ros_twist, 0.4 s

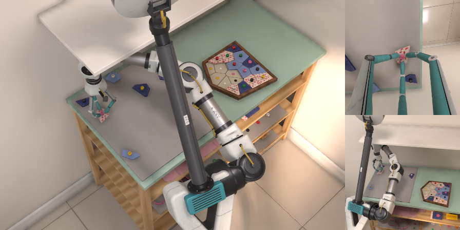R 704 162 37, 0 0 -100, 40 92 0, 23, tips 0 -18 199, 16 9 199, -15 9 199. Base. Camera -341 362 1445, 52 -26 -81, -45 -89 0

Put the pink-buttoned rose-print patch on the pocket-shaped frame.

twist: {linear: {x: 0.001, y: 0.000, z: -0.017}, angular: {x: 0.00, y: 0.00, z: 0.00}}
gripper: {position: 0.015}
thumb: {thumb_x: 0.000, thumb_y: 0.009, thumb_z: 0.000}
index: {index_x: -0.009, index_y: -0.006, index_z: 0.000}
middle: {middle_x: 0.007, middle_y: -0.005, middle_z: 0.000}
cmd_vel: {linear: {x: 0.000, y: 0.000}, angular: {z: 0.000}}
